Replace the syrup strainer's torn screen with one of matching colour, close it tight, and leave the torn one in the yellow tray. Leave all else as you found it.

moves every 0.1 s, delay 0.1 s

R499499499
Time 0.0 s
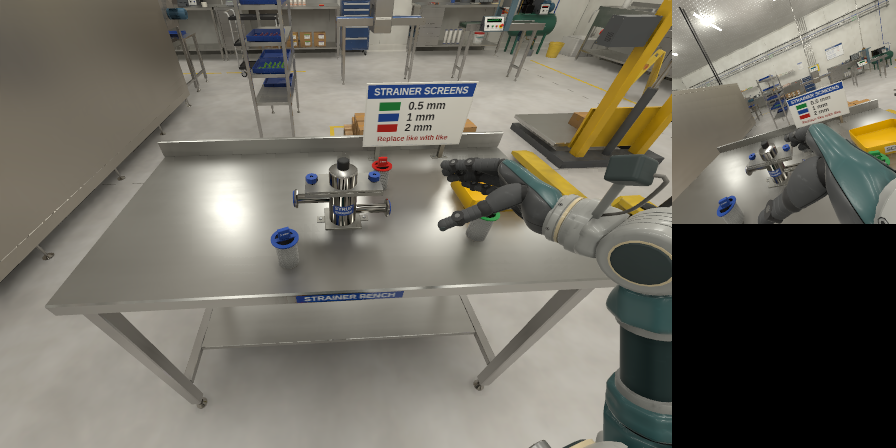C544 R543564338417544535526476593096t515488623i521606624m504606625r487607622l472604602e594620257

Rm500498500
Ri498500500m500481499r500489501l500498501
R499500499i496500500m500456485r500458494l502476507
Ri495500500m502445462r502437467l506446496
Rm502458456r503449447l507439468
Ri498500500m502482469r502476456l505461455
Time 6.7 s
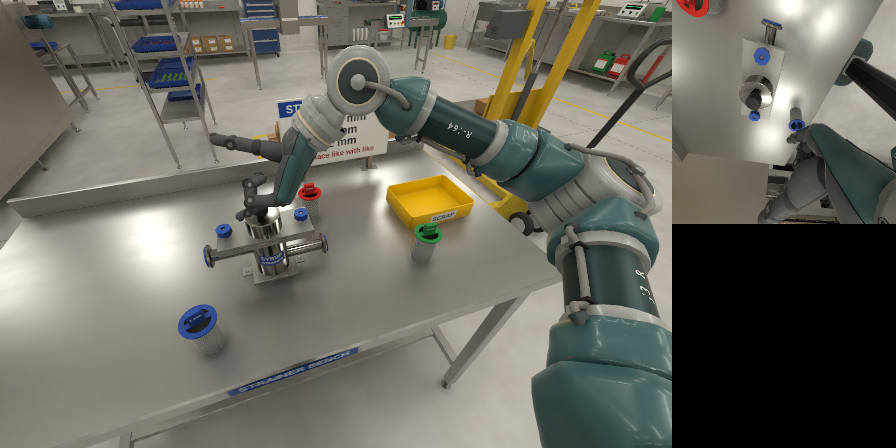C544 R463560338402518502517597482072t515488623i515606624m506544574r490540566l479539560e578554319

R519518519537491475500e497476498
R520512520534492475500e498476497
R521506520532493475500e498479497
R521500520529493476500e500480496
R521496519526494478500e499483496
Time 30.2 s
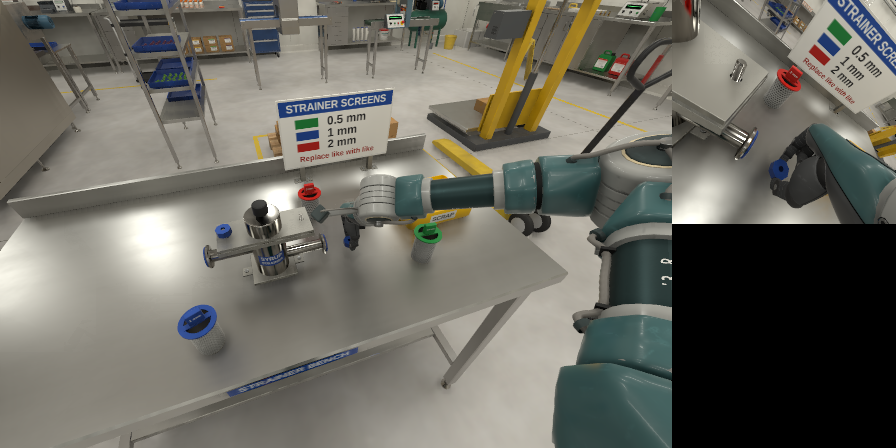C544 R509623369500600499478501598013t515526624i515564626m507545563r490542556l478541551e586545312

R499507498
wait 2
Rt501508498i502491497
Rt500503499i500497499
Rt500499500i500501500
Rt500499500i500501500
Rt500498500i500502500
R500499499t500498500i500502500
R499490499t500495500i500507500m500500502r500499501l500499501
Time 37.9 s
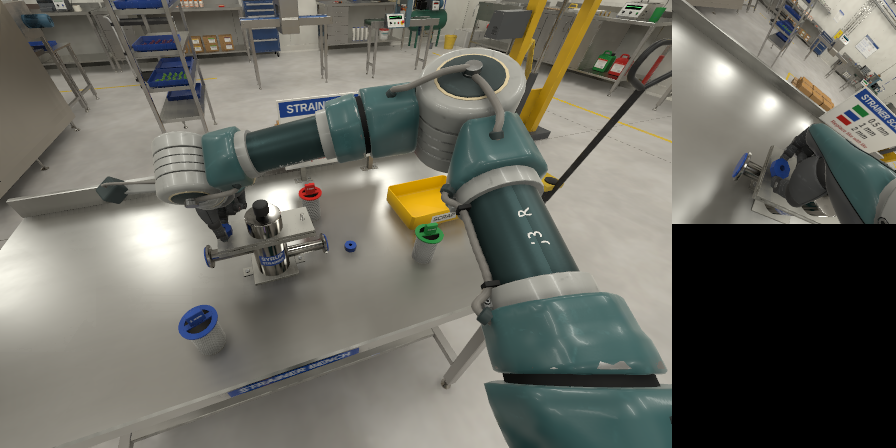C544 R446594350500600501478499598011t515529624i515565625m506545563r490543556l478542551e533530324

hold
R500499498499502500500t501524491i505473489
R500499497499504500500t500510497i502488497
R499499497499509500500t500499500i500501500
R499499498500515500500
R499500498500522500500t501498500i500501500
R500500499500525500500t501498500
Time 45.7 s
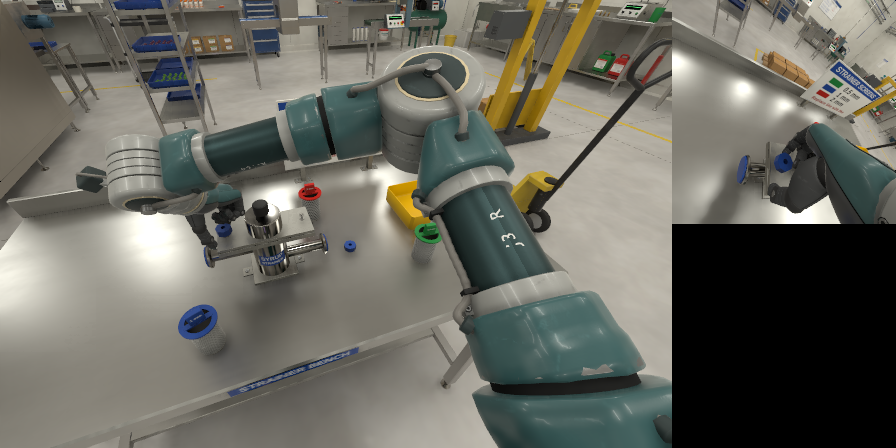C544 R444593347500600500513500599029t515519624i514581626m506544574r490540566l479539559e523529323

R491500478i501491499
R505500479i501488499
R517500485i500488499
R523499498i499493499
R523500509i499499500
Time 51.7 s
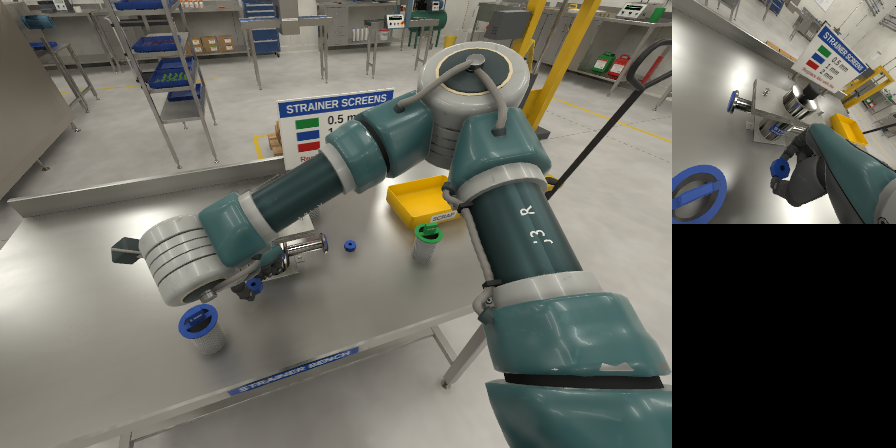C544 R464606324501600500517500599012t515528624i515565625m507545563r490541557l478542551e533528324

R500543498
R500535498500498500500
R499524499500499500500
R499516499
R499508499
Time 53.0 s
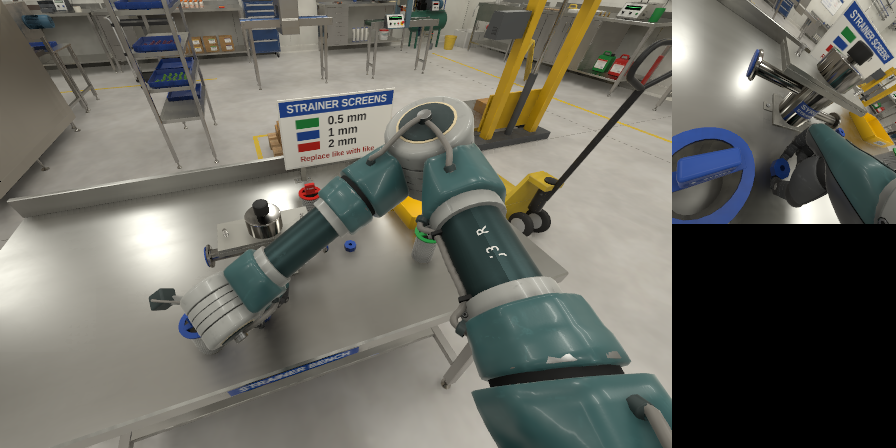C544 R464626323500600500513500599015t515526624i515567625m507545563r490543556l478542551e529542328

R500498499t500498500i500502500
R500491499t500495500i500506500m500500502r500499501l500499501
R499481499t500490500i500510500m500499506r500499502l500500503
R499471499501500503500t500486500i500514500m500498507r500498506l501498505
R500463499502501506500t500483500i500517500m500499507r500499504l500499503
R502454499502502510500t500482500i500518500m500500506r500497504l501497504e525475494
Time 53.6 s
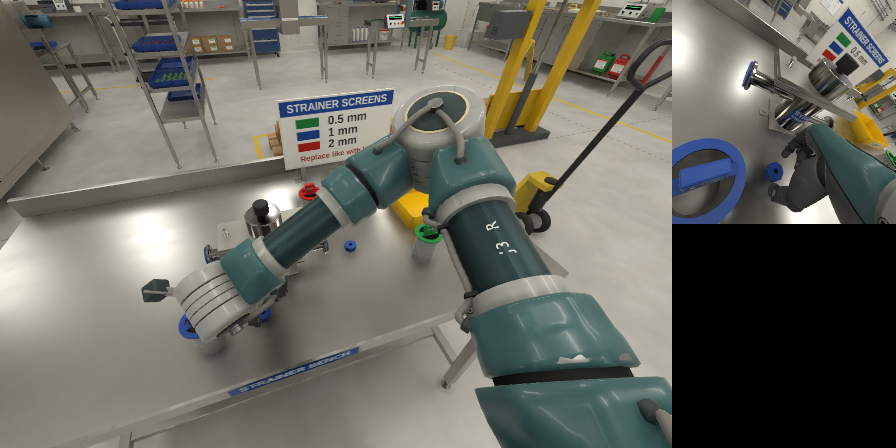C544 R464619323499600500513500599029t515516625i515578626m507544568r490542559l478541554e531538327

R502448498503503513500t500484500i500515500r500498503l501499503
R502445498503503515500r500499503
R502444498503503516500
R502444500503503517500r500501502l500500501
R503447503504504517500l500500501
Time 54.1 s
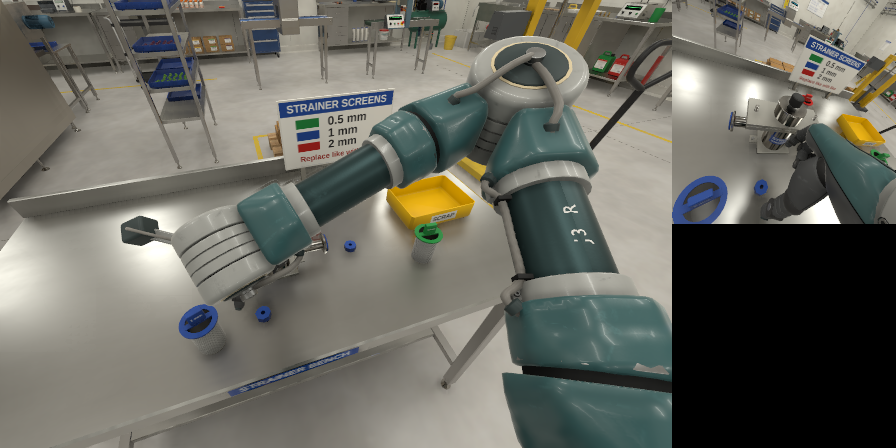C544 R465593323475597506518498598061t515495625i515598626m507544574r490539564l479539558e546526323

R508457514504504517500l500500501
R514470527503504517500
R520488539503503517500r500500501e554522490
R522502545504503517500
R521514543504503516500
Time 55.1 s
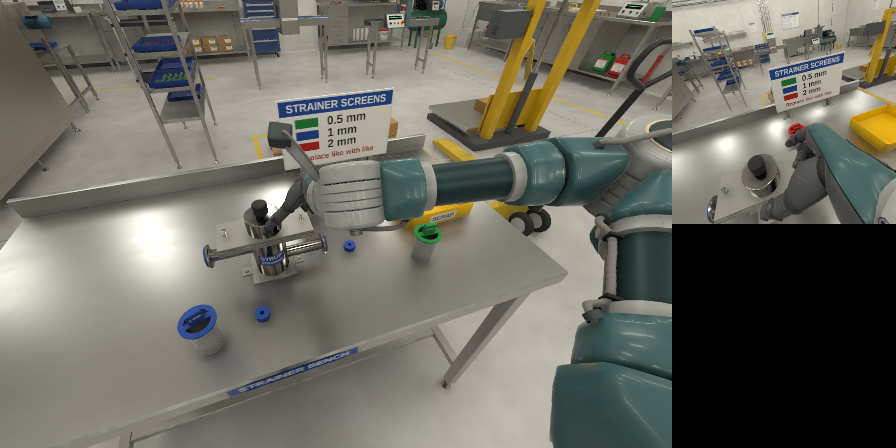C544 R477581351432570521529500596061t515495625i515598626m507544574r490540566l479539560e584542313

hold
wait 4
Ri501501500m500500501
Rt500498500i503503500m499501512
Rt500496499i506505499m498511532
Rt500494499i507506499m499539547
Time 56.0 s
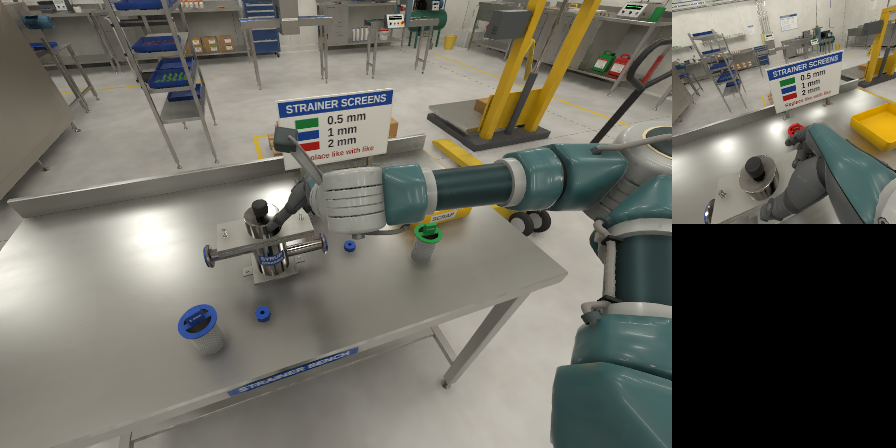C544 R477581352431569522530500595063t515494625i517601625m506543581r490540566l479539560e585543314

Rt501495499i506504499m501559538
Rm502548519
Rm501529502
hold
hold
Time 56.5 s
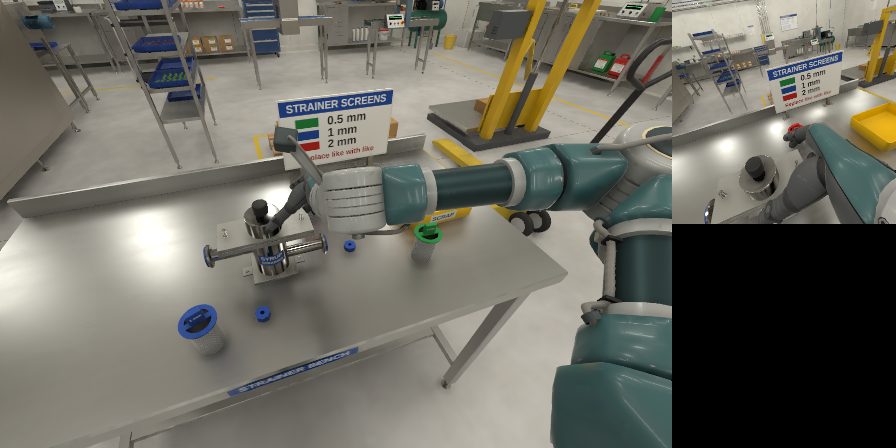C544 R477581352431569522530500595096t515488623i524606624m506604626r490540566l479539560e584543314

R494505501t500505501i500495501m500495500
R488510503t500507501
R483516505500501500500i500495501m500494500
R481518505t499505501m500499500
R481518505t500513502i500493501m500494500r500501498l500500498
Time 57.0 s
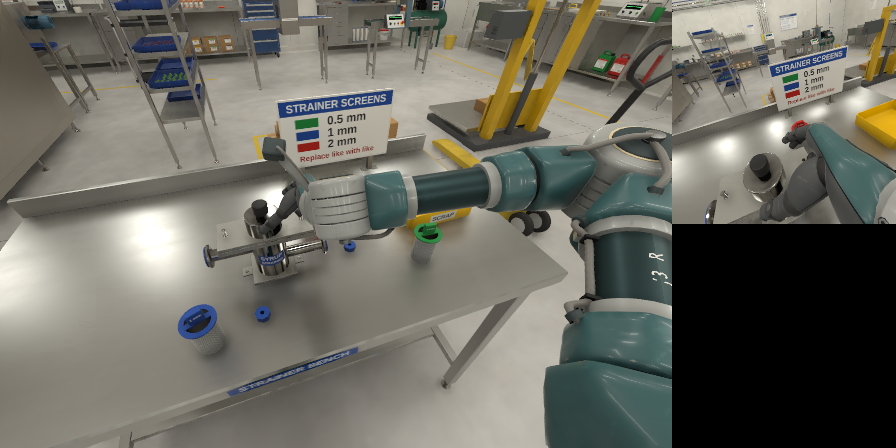C544 R472586354432569522531500595090t516495624i524600626m506600625r490540566l479539560e580545317

R483516504t499500500i500499500m500499500r500501500l501500500e484504509
R486514502t500497499l500500501
R489510501r500500501l500500501
R493505500
hold
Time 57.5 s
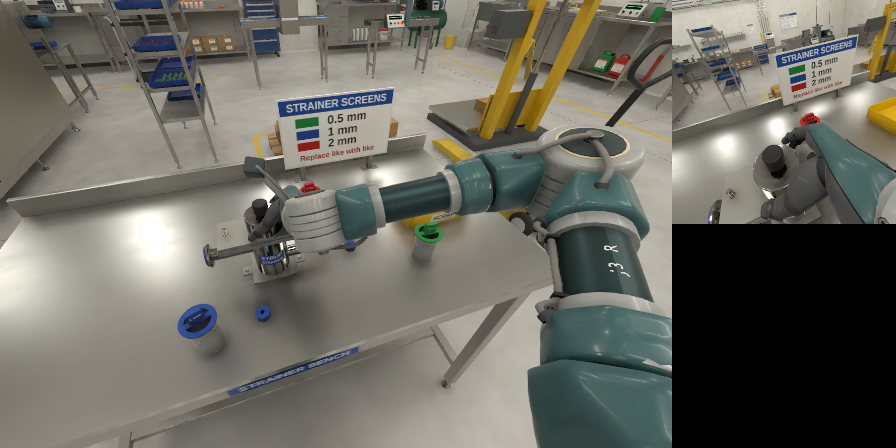C544 R465593356431569522531500595088t515496624i524599626m506599625r490541566l479539560e572547322

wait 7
Rt500506500i500496500m500495500
hold
Rt500506500i500496500m500495500
Rt500506500i500497500m500495500
Rt500506500i500496500m500495500
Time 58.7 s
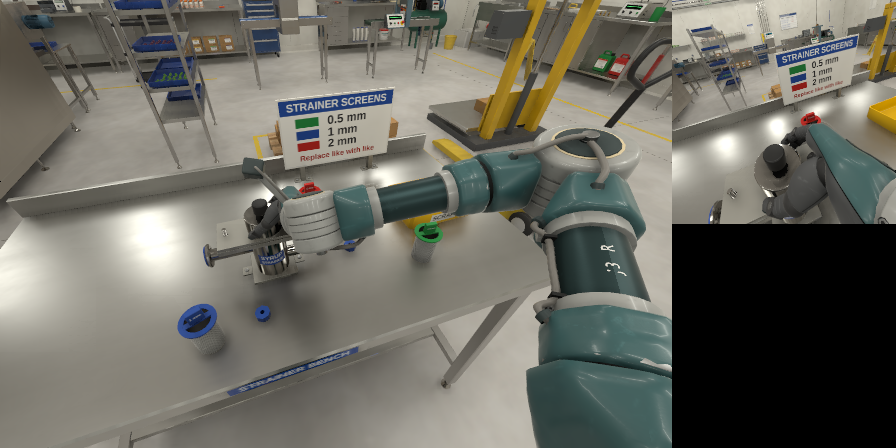C544 R465593357431569522531500595077t515502624i524594626m506593625r490541566l479539560e571547322

Rt500506500m500495500
Rt500501500i500497500m500495500
Ri500497500m500495500
Ri500496500m501500500
Rm500501500
Ri500496500m500501500
hold
Rt500509500i500498500m500496500
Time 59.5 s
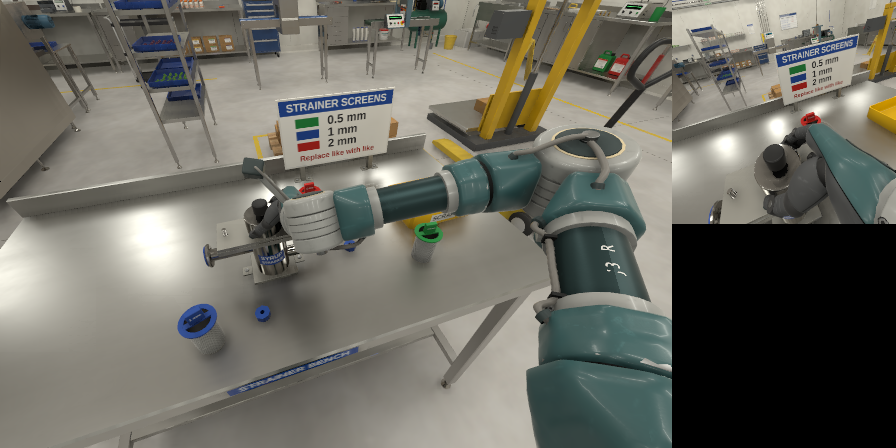C544 R465593357431569522531500595068t515504624i524587626m506588625r490541566l479539560e571547322

Rt501526498i499490499m500488498r500500497l500501498
Rt503541492i499482498m500481496l501500497
Rt503544490i498479497m500479495r500500497l501500497
R500495499t503545489i498477497m499477495r500500497l501501498
R500486500l501500498
R500477500t504545489r500500497l500500498
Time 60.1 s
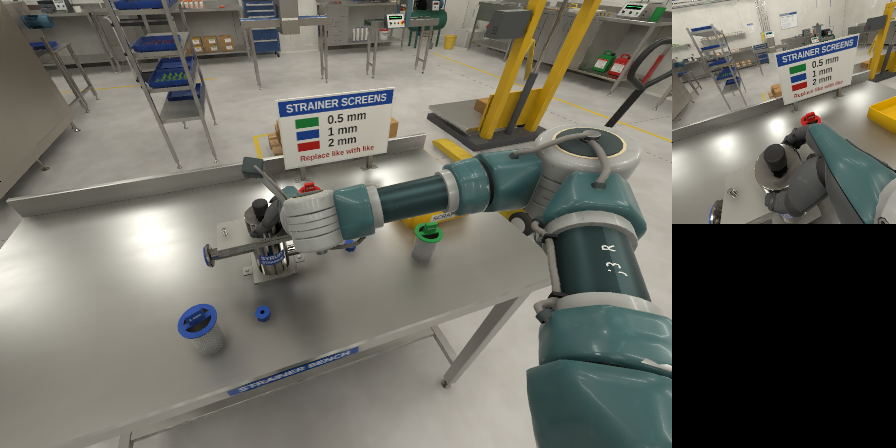C544 R465593356432570522531500595063t514508624i523586625m506586625r490541562l479540556e571547322

R500470499r500500497l500500498
R496470498
R488472497500499500500r500501497l500501498
R474477496500497500500
R459482495500495500500e467487509
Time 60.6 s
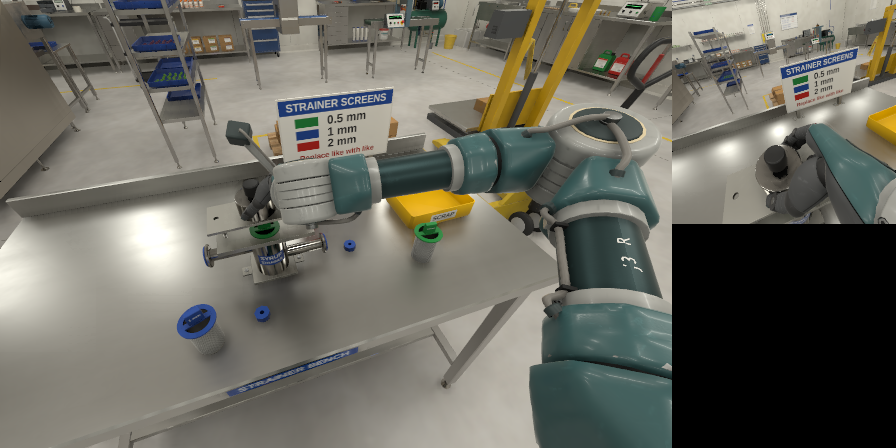C544 R462580356431570521530500595063t512507624i522585625m505586625r491541558l479540553e570541321

R449486495500495500500t507546488r499501498l500501498e457489511
R445488495501495500500e453493510
R444492494501494501500e451496507
R444498494500493501500
R446506494500493501500
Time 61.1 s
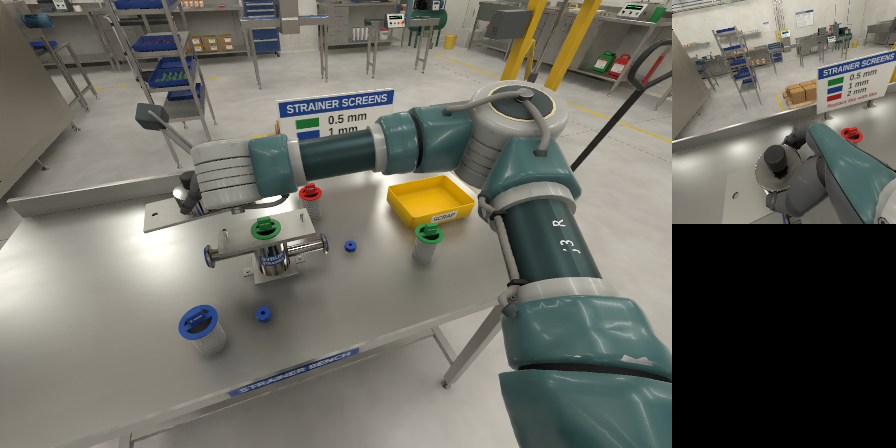C544 R435576354429569514520500598063t513508624i522585625m505586625r490542556l478541551e548537326

R449516495501494500500
R452526495501494500500
R456534495500494500500
R460538495500494501500
R462539496501494501500t507545488r500501500
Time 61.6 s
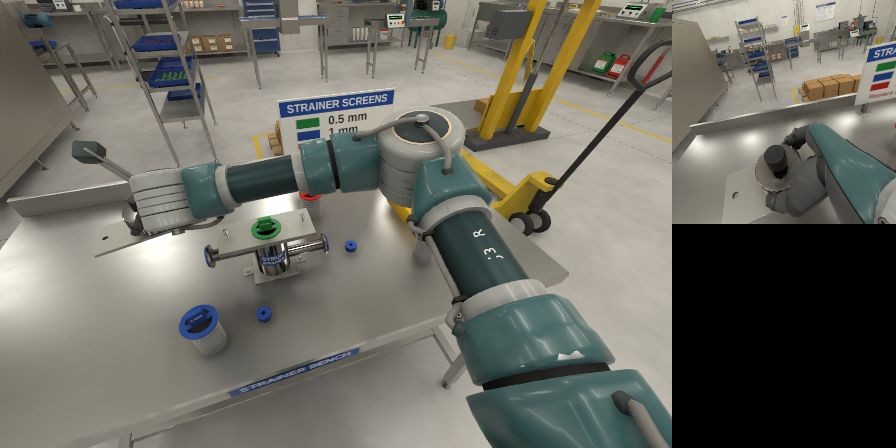C544 R409589353429570506509500600063t513508624i522585625m505586625r490542556l478541551e525544327

R462540496501494501500
R462540496500495500500
R464539496500495500500
R468537496501495501500e472544487
R478533497501496501500e481549488
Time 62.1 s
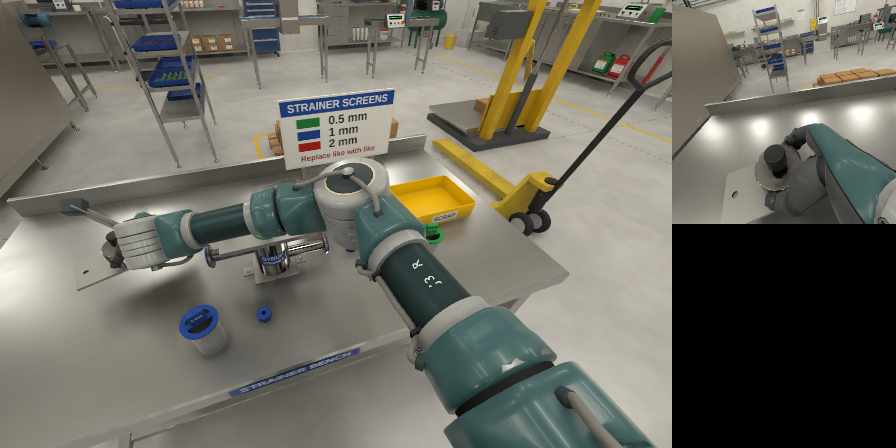C544 R389610351428570499498500600063t514508624i522586625m505586625r490543556l478541551e507559324

R491529498e491544490
R499521500e497530493
R503515499e498518496
R502508499e498507498
hold
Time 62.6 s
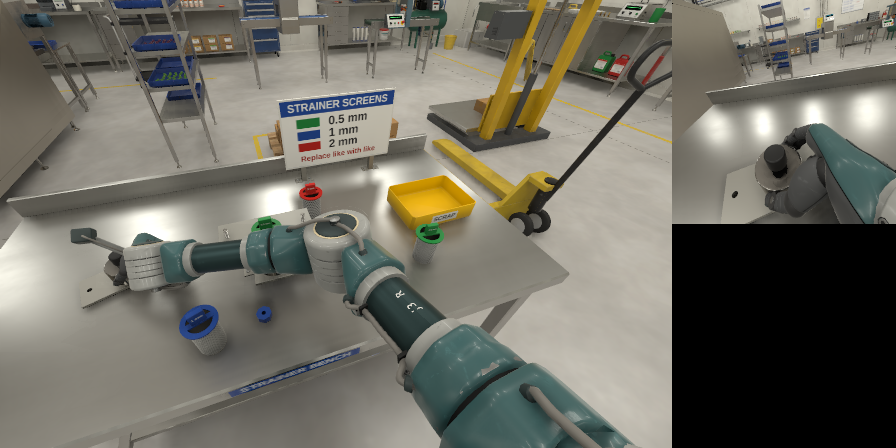C544 R385623351428569497496500600063t514508624i522586625m505586625r490543556l478541551e502577319

hold
R501501499t504535494i500482499m500483497
Rt501512500i500494500m500494500
Rt500499500i500501500m500501500
Ri499501500m500501500
Rt500499500i499502500m500502500
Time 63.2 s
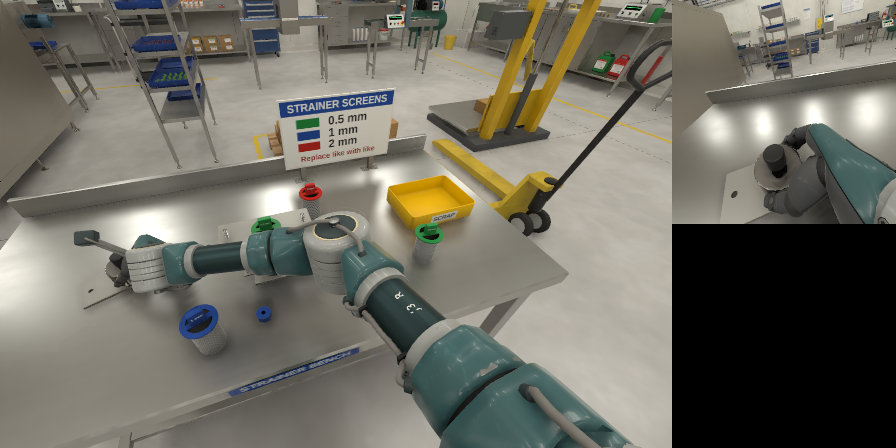C544 R385624351428569497496500600066t515506625i523586625m505587625r490543556l478541551e502578319

R501499499t500499500i500502500m500502500
R506495499t500495499i500505500m500505500r500499501l500499501
R511489499t500490499i501510500m500510500r500497503l501497503
R517484500t500489500i501511500m501513500r500498506l500499504
R519481500t500494500m501508500r500499504l500499503
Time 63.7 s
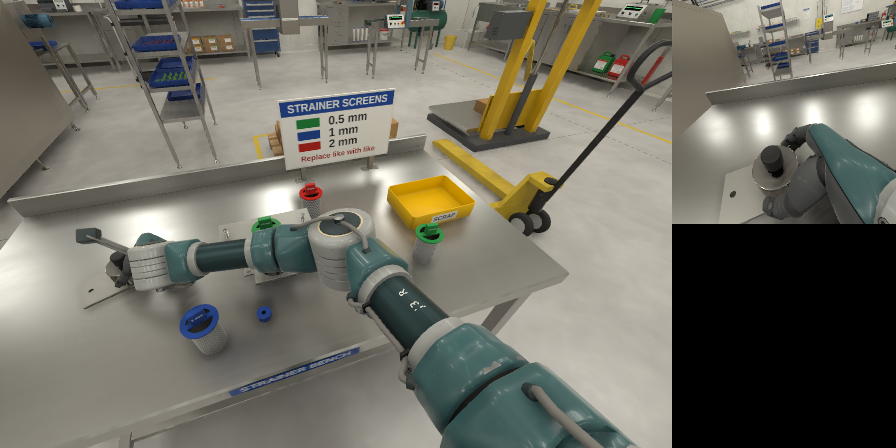C544 R387622351428569497496500600078t515500624i523593626m505593625r490541557l478540552e504577321

R520477501i501501500m501502500r500500503l500500505
R520474500t500501500i500498500m500497500r500500502
R519472500i500498500r500500502l501500504
R517472500r500500502
R513478500r500500502
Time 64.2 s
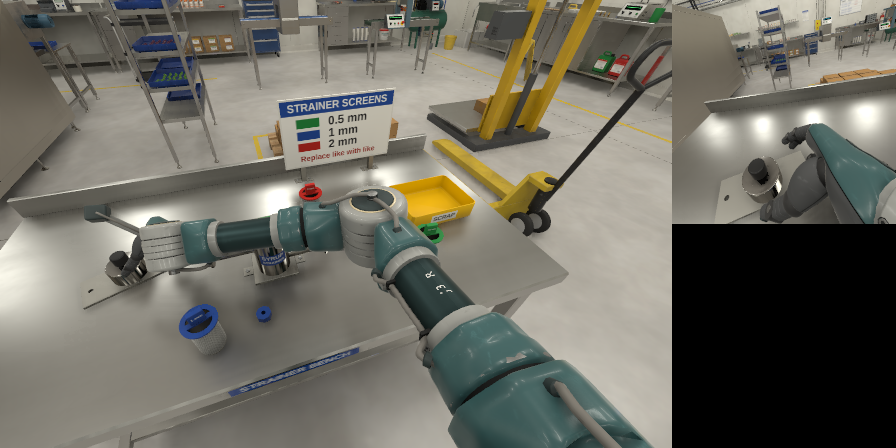C544 R397610352428569497496500600089t515494624i523598626m506599625r490540563l478539558e515570326

R509486499t500501500r500500502
R503493499r500500502
hold
hold
hold
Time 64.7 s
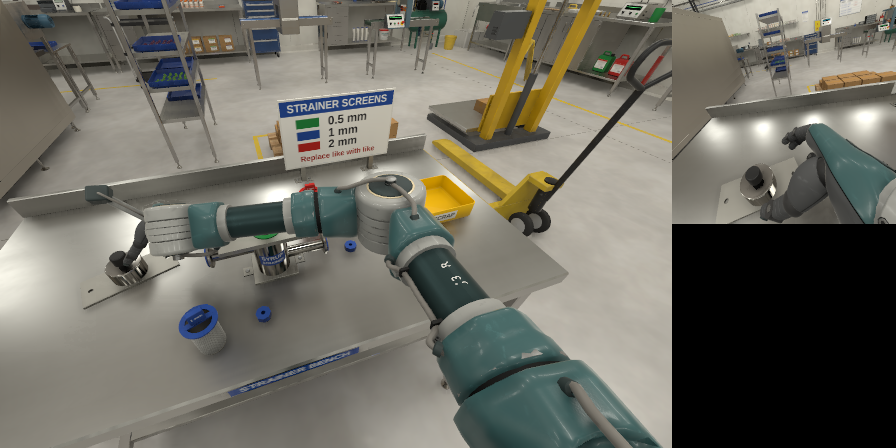C544 R401603352428569497496500600088t515495624i523598625m506598625r490540566l479539560e519566327

hold
Rt500499500i499501500m500494499
Rt500497500i496504500m499472492
Rt500494500i494506499m499452472
Rt500494499i493505498m500455455
Rm501475460
Rm501493481
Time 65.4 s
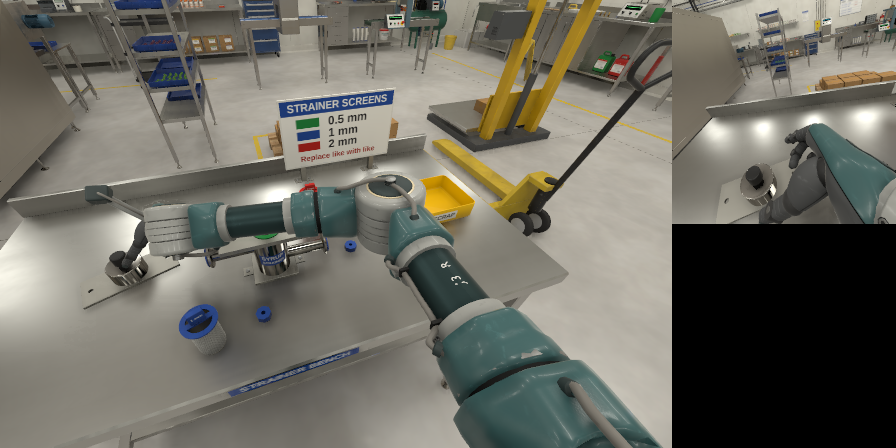C544 R401603352428569497496500600072t515490623i518604625m505551598r490540566l479539560e519566327

Rt500499500m500498493
Rm500500496
hold
R502498499t500503501i500498500
R508494500500499499500t500508501i500492500
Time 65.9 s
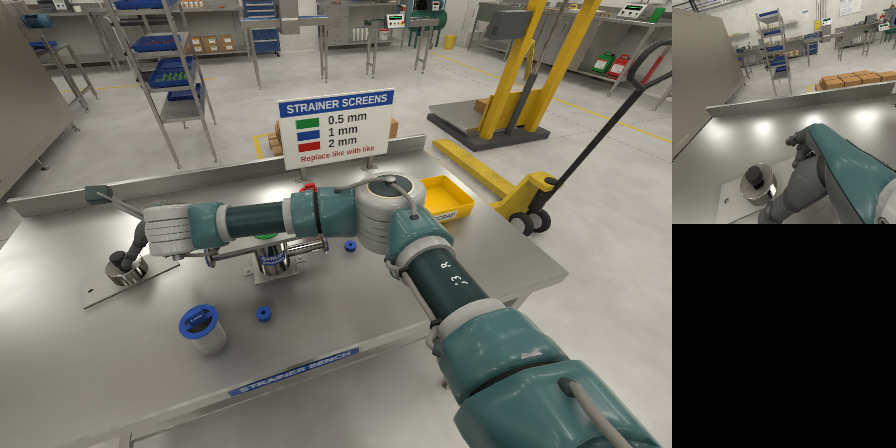C544 R401603352428569497496500600070t515488623i515601625m506544575r490540566l479539560e519566327

R517487501500498499500t500511501i500490500
R529479503500497500500t500511500
R539472504500495500500t500512500i500492499
R545469504500495499500t500513500i500489500
R547469504500494499500t500514500i500488500
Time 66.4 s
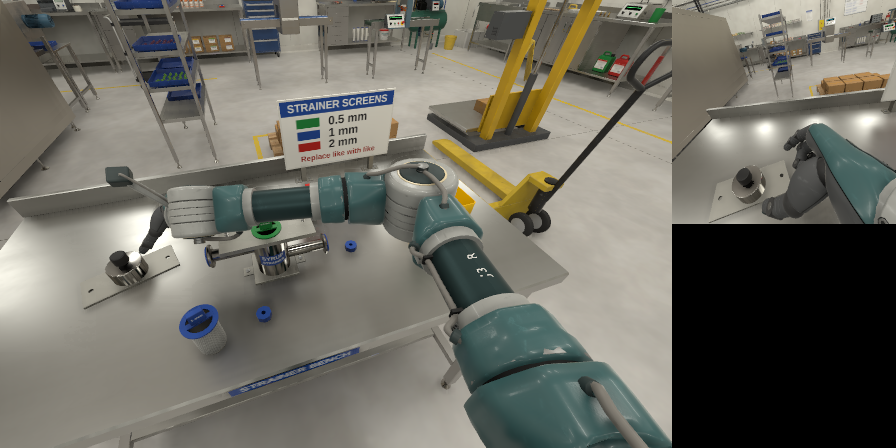C544 R412595353428569494492500600050t515502624i515589625m506544574r490540566l479539560e532561329

R549473505500494499500t500512500i500488500
R551477505500494499500t500511500i500489500
R554484505500494499500t500509500i500495500
R556491505500494499500t500507500i500495500
R556499506500494499500t500504499i500492498m500500499e554495481
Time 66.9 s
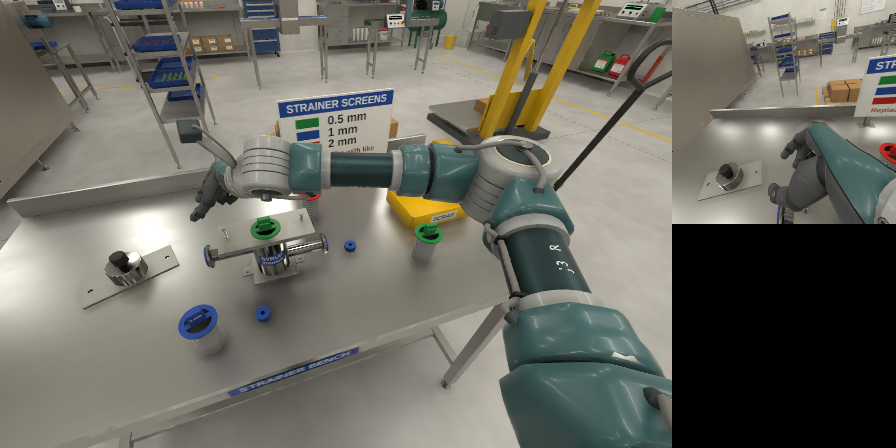C544 R439582355430570487482500598023t515520624i516572626m506544574r490540566l479539560e559553327

R555505506500494499500t500499500i499498500m501500500
R551509505500494499500t500502500i500497500
R546510504500495499500t501513497i501489497m500500498r500500498l500500498
R534508502500496499500t500501500i500499500m500500501r500500501l500499500
R522506501t500498501i500504501r500500501l500500501
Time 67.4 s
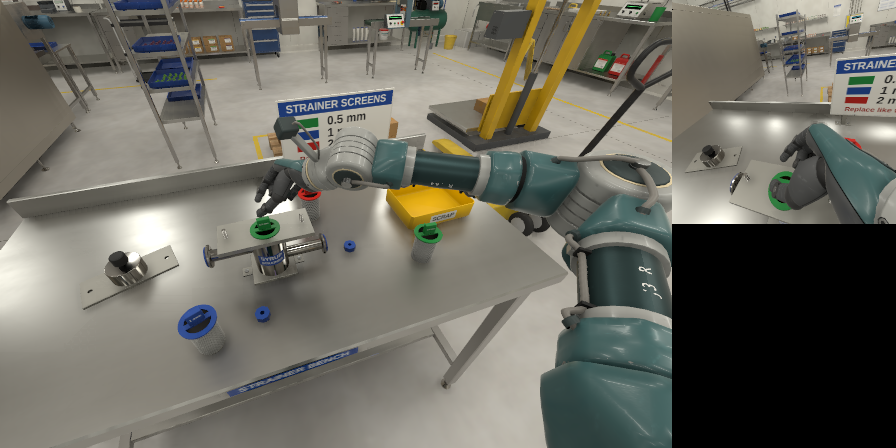C544 R466585358433571481472500596013t515526624i516565625m507544573r490540565l479539559e584553315

R510503500i499508502r500500501l500500501
hold
hold
hold
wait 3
R494505498
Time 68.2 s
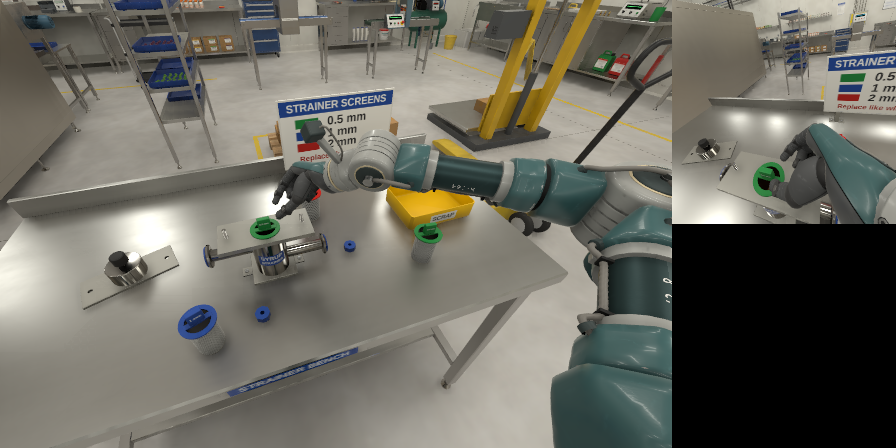C544 R473587359433572479470500595017t515524625i515569625m507544575r490540566l478539560e588554312

R489510497500501500500
R484514496
R484515495500501500500
R486514494500501500500
R490510495
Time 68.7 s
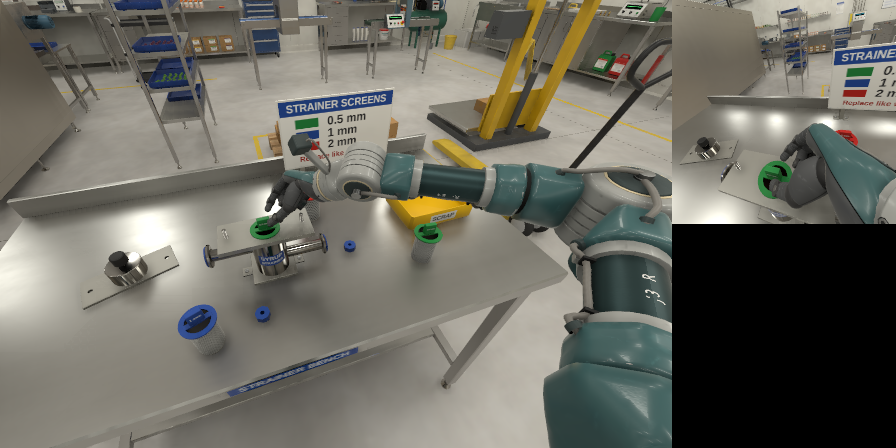C544 R467592358433572480471500596017t515524625i515569625m507544575r490540566l478539560e584556315

R494505496
hold
hold
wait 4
Rt500507500i500495500
hold
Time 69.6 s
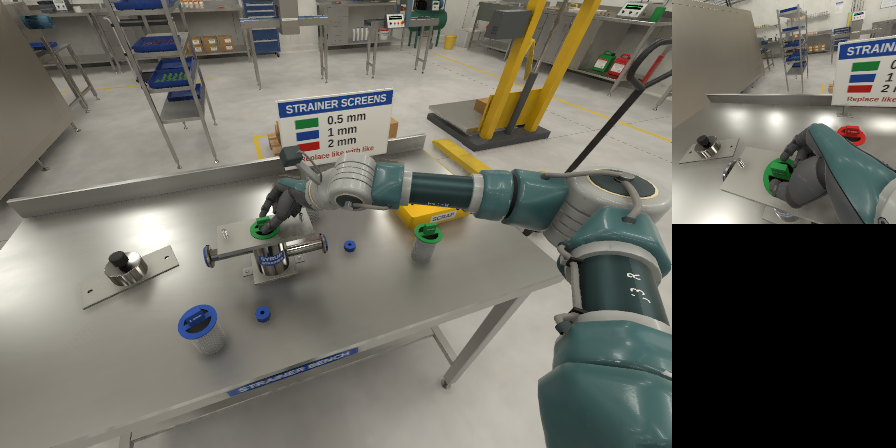C544 R465595357433572480472500596017t515524625i515569625m507544575r490540566l478539560e582558316

Rt500507500i500495500
Rt500506500i500494500
Rt500505500i501495500
Rt500505500i501494500
Rt500505500i501494500
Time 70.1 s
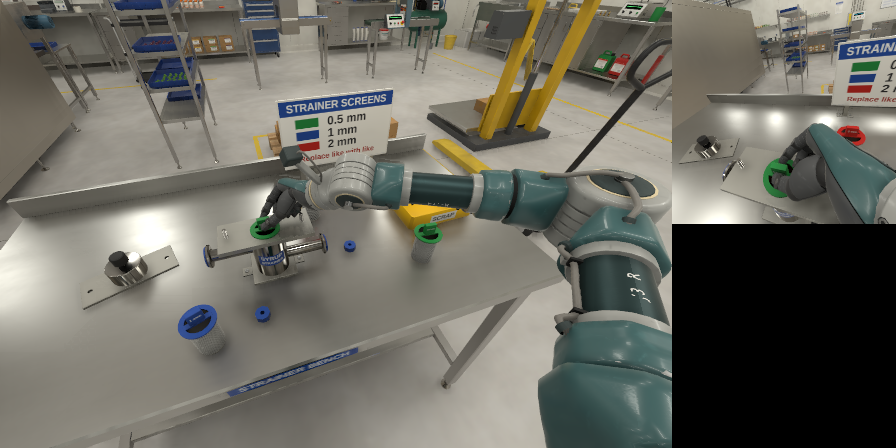C544 R465595357433572480472500596003t515534625i515561626m507544575r490540566l478539560e582558316

Rt500506500i500494500
Rt500503499i500497499
R499500499t500508497i501493497m500500498r500500498l500500499
Rt501512495i502489495m500500497r500500497l501500497
Ri502488495m500500497r500500497
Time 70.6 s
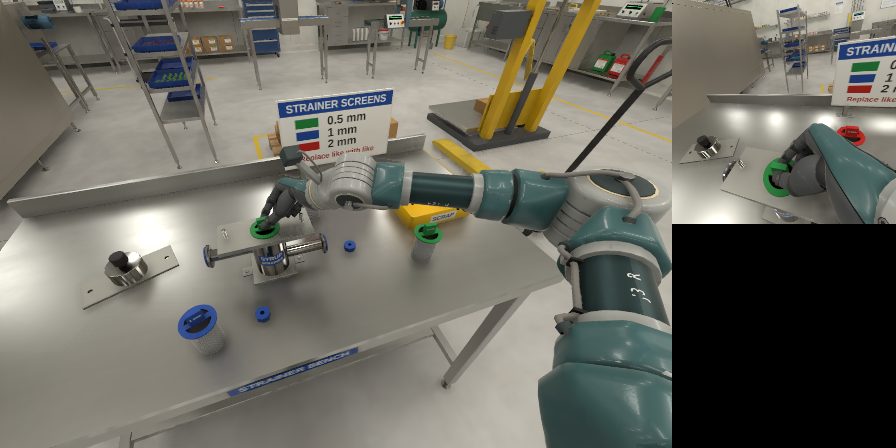C544 R465595357433572480472500596000t515536625i516558626m507544574r490540566l478539559e582558316

R499494499i502489496m500500497r500500497l501501497
R499485499m500500497r500500497l501501497
R499474499m500500497r500500497e501486499
R500468498m500500497r500500497l500500498
R499464498
